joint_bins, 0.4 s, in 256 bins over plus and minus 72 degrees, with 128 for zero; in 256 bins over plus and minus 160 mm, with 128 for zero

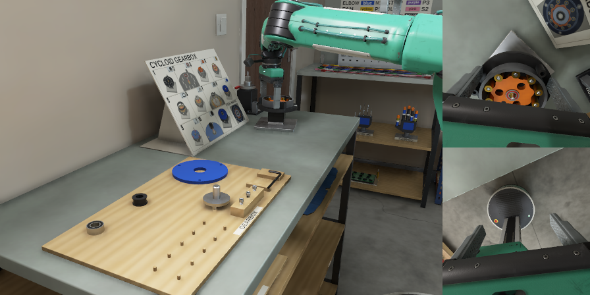R joints 142 42 -100 125 -44 89 -100, 347 -140 377, 0 1 -100, 0 -100 -1, 110. L joints 97 2 -107 60 -76 79 -70, 692 -48 94, 0 0 -100, 81 -58 -1, 110. Torso joints 619. Base. Camera -23 1126 403, 59 -74 -33, -78 -62 0

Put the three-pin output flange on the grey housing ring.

128 128 128 128 128 128 128 255 129 128 129 128 129 129 128 255 128 128 128 128
